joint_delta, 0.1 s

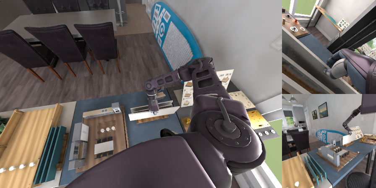R joints 71 50 -117 96 108 -72 -129, 301 -222 185, -4 1 -100, -97 23 4, 3, tips 13 32 104, 19 48 105, 5 47 105, -8 34 50, -18 33 46. Torso joints 861. Base. Head -25 58. Camera 114 -32 808, 48 -22 -85, -42 -91 0

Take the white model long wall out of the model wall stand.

R585531468572530479530497t502518493i499489496m499491496r500501498l500501498 B500500500 E501500
